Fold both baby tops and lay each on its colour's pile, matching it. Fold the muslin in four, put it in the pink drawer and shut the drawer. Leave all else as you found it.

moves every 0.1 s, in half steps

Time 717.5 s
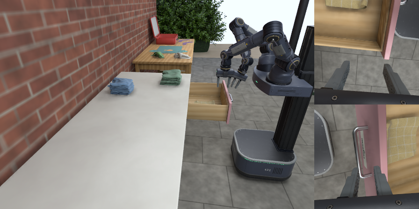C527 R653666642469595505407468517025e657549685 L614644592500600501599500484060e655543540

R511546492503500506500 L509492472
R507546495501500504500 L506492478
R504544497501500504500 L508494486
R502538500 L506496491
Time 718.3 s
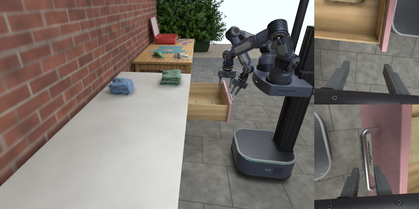C527 R654681641465594506408465517025e649564677 L616642586500600501599500484060e660540537

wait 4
L503498504
hold
hold
hold
R500502500
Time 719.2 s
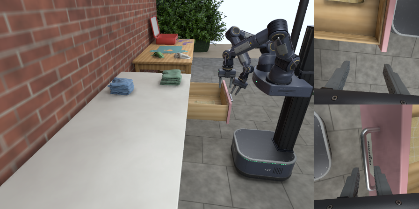C527 R654681641465594506408465517025e649564677 L616642587500600501599500484060e660540538

R498506500
R498508502
R498510502500500502500
R498510502
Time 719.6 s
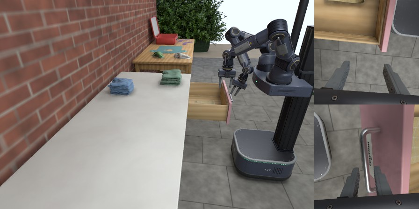C527 R653683641465593506408464517025e648566677 L616642587500600501599500484060e660540538

R498510502
R496510503
R496510501
R496510501
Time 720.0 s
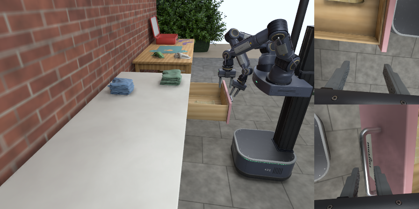C527 R652685641464593506408464517025e648568677 L616642587500600501599500484060e660540538

R498508502
R498508502
R498510502
R498510502
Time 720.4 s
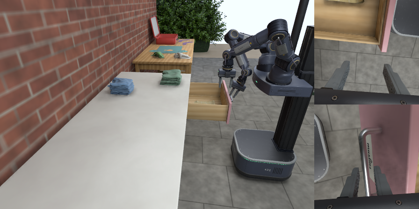C527 R651687641464593507408464517025e647570677 L616642587500600501599500484060e660540538

R498510502
R496510503
R496510503
R498510500
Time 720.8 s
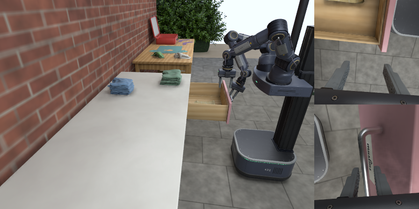C527 R650690642464593507408464517025e647572677 L616642587500600501599500484060e660540538

R498510500
R498508502
R498508502
R498506502
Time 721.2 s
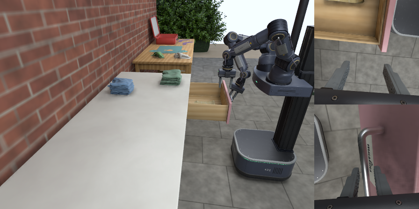C527 R650692642464593507408464517025e646574677 L616642587500600501599500484060e660540538

hold
hold
R494498501500500502492
R484500503
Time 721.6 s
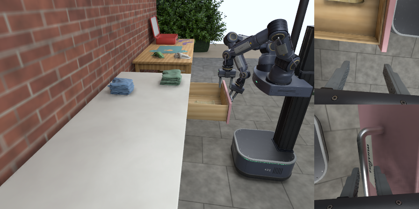C527 R649692642464593507408463517025e646574677 L616642587500600501599500484060e660540538

R474500505
R467500508500500502500
R461500510
R461498510501502504497
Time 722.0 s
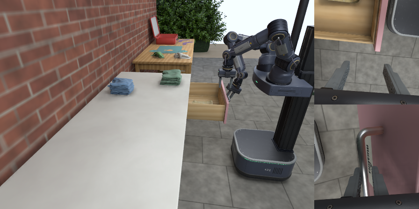C527 R643693643464593507409463516018e646573678 L616642587500600501599500484060e660540538

R463498509501502506500
R463496509501500506500
R461496510501500506500
R461496510501500506500
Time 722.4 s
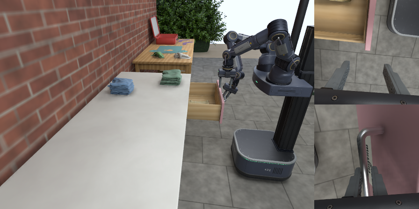C527 R635693644461592508410460516016e646573679 L616642587500600501599500484060e660540538

R461496510500500508500
R461496510500500508500
R463498509502500508500
R461496510502502508500
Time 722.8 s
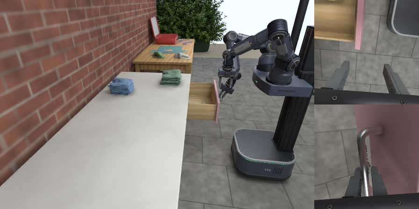C527 R627693646456590508412456516015e646573681 L616642587500600501599500484060e660540538

R463496509501502506500
R461496510502500508500
R463496509502500508500
R461496510502500508500
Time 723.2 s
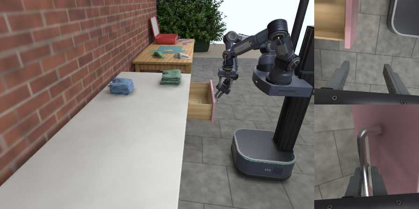C527 R619692647452588509414452516016e646573681 L616642587500600501599500484060e660540538

R463498509502500508500
R463496509502500510500
R463496509502500510500
R461496510502502510500
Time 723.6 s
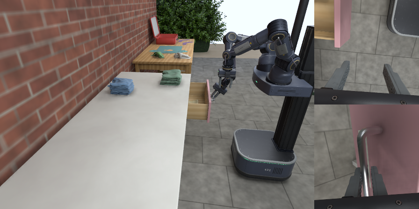C527 R611692648448585510417447515016e646574681 L616642587500600501599500484060e660540538

R461496510502502510500
R461496510502500510500
R461496510502500510500
R463496509502500508500
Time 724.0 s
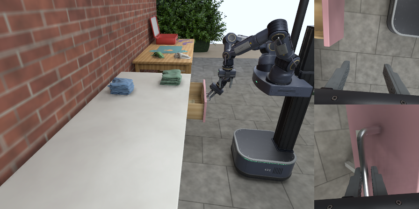C527 R603692650442581511420441515016e645576681 L616642587500600501599500484060e660540538

R465496509502500508500
R463496509500500510500
R461496510500500510500
R461496510502500508500
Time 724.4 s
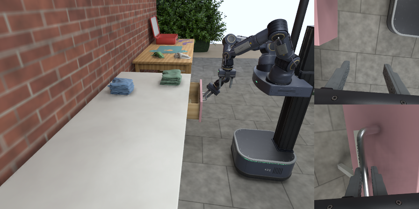C527 R596692651438578511424437514016e645578681 L616642587500600501599500484060e660540538

R463496509502500508500
R463496509502500510500
R465496509502500510500
R463496509502500508500
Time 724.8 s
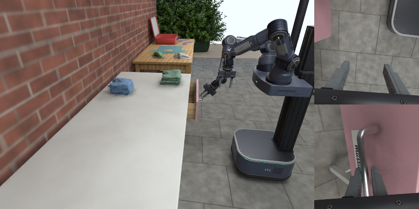C527 R588692653433574512428432513016e645581681 L616642587500600501599500484060e660540538

R463496509502500508500
R463496509502502508500
R469496508502502508500
R473494507502500508500
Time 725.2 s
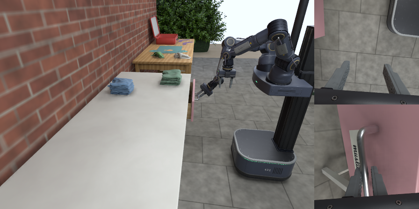C527 R580692654430570514431429513016e644584680 L616642587500600501599500484060e660540538

R479496506
R485496505499500504500
hold
hold
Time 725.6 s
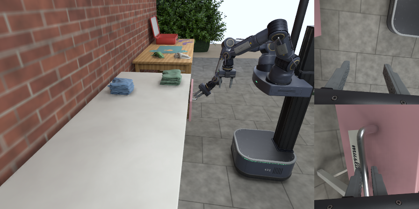C527 R577692655428568513433427512016e644585681 L616642587500600501599500484060e660540538

hold
R498496502
R496496503
R494496503500500502500
R494496503
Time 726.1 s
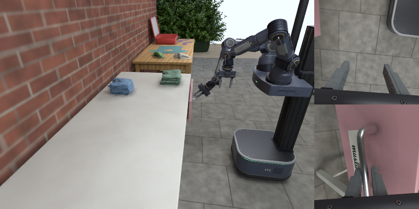C527 R576692655428568513433427512016e644585681 L616642587500600501599500484060e660540538

R494496503
R494496503500500502500
R494496503501500504500
R494496503
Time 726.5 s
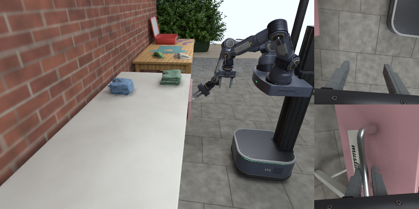C527 R574692656427567513434426512016e644586680 L616642587500600501599500484060e660540538

R493496503
R493496503
R494494503500500502500
R494494501501500504500
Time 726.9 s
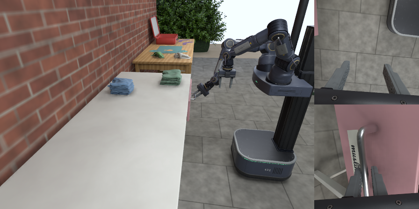C527 R573692656426566513435425512016e644587680 L616642587500600501599500484060e660540538

R494494501
R494494501
R494496501
R492494502500500502500
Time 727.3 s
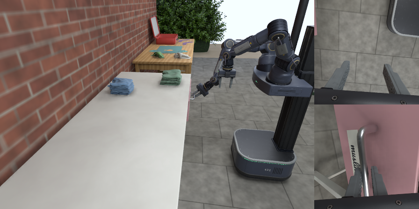C527 R571692656426566514435425511016e644587680 L616642587500600501599500484060e660540538

R494494501
R494496501
R494496501
R494494501498500502500
